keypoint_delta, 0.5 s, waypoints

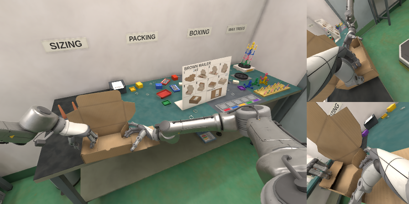R -139 591 468, -88 26 -39, -37 14 92, 104, tips 6 -29 125, 25 144 111, 7 87 135, -7 87 131. L -315 556 395, 0 100 1, -93 0 -37, 32, tips 14 -25 134, 25 -73 135, 7 -74 135, -11 -44 65. Base. Head -23 37. Camera 1447, 0 60 80, 100 0 0

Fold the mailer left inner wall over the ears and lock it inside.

R499510500496497503501505503t500505503i500498501m498500500r493503500 L498506501517500505483500491t500489498i500502500m500502500r500499499
